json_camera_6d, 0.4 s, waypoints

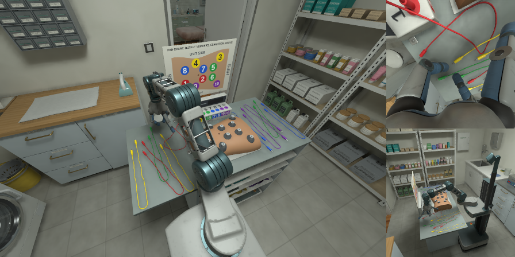R -197 -41 862, 0 70 71, -72 49 -49, 19, tips 0 -19 157, 124 0 138, 0 19 158, -124 0 139. Base. Camera 1570, 0 -70 -71
{"arm": {"position": [-0.197, -0.041, 0.862], "rotation": [0.693, 0.514, -0.505, -0.721, 0.491, -0.489], "gripper": 0.019, "thumb": [0.000, -0.019, 0.157], "index": [0.124, 0.000, 0.138], "middle": [0.000, 0.019, 0.158], "ring": [-0.124, 0.000, 0.139]}, "base": [0.000, 0.000, 0.000]}

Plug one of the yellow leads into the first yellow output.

{"arm": {"position": [-0.219, -0.022, 0.865], "rotation": [0.616, 0.561, -0.553, -0.788, 0.437, -0.434], "gripper": 0.019, "thumb": [0.000, -0.019, 0.157], "index": [0.123, 0.000, 0.138], "middle": [0.000, 0.019, 0.158], "ring": [-0.123, 0.000, 0.139]}, "base": [0.000, 0.000, -0.001]}
